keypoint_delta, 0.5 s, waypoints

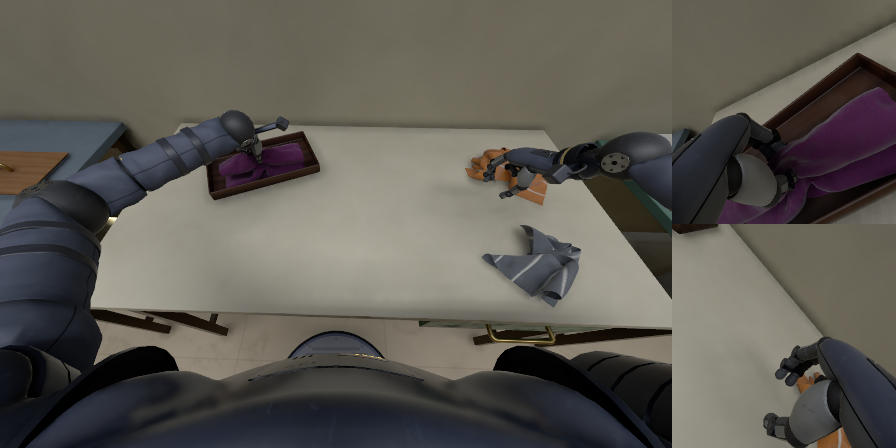R 408 424 388, -3 100 8, -33 -9 94, 40, tips 15 20 124, 24 74 125, 6 74 125, -10 40 66, -21 39 60. L -244 485 556, -3 100 8, 36 8 -93, 2, tips 16 -41 123, 23 -58 125, 6 -57 124, -10 -43 56, -22 -42 51. Base. Head 0 57. Camera 1403, 0 84 54, 100 0 0

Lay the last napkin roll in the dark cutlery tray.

R500500500502501495499500504t500500500i500500500m500499500r500500499l500500501 L485505539498499505501500497t501485494i499508497m499507497r500500500l501501501 B500500500
